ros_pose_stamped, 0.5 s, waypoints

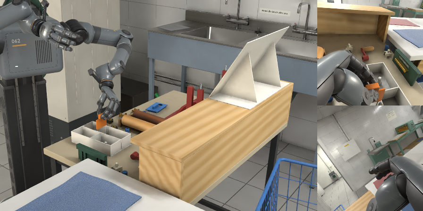R 533 42 488, 50 80 -33, 86 -48 14, 96, tips 17 -13 122, 29 106 123, 6 107 125, -18 107 121. L 421 188 115, 26 -61 -75, -92 -39 0, 6, tips 17 -36 123, 25 -59 125, 6 -59 124, -13 -42 57. Base. Camera 1942 -502 837, -78 50 -38, 53 85 2
right_pose: {position: {x: 0.5331, y: 0.0419, z: 0.4883}, orientation: {x: -0.684, y: -0.446, z: -0.524, w: 0.241}}
right_gripper: {position: 0.0960}
right_thumb: {thumb_x: 0.0168, thumb_y: -0.0127, thumb_z: 0.1219}
right_index: {index_x: 0.0291, index_y: 0.1059, index_z: 0.1235}
right_middle: {middle_x: 0.0056, middle_y: 0.1070, middle_z: 0.1246}
right_ring: {ring_x: -0.0180, ring_y: 0.1068, ring_z: 0.1211}
left_pose: {position: {x: 0.4208, y: 0.1878, z: 0.1145}, orientation: {x: 0.781, y: -0.514, z: 0.295, w: 0.196}}
left_gripper: {position: 0.0063}
left_thumb: {thumb_x: 0.0168, thumb_y: -0.0359, thumb_z: 0.1230}
left_index: {index_x: 0.0245, index_y: -0.0586, index_z: 0.1246}
left_middle: {middle_x: 0.0056, middle_y: -0.0588, middle_z: 0.1242}
left_ring: {ring_x: -0.0135, ring_y: -0.0417, ring_z: 0.0568}
base: {forward: 0.0000, left: 0.0000, turn_left: 0.000}

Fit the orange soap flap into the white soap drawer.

right_pose: {position: {x: 0.5331, y: 0.0420, z: 0.4883}, orientation: {x: -0.684, y: -0.446, z: -0.524, w: 0.241}}
left_pose: {position: {x: 0.4220, y: 0.1919, z: 0.1068}, orientation: {x: 0.777, y: -0.514, z: 0.313, w: 0.186}}
left_gripper: {position: 0.0000}
left_thumb: {thumb_x: 0.0198, thumb_y: -0.0571, thumb_z: 0.1142}
left_index: {index_x: 0.0235, index_y: -0.0465, index_z: 0.1201}
left_middle: {middle_x: 0.0056, middle_y: -0.0480, middle_z: 0.1189}
left_ring: {ring_x: -0.0132, ring_y: -0.0410, ring_z: 0.0572}
base: {forward: 0.0001, left: 0.0000, turn_left: 0.000}
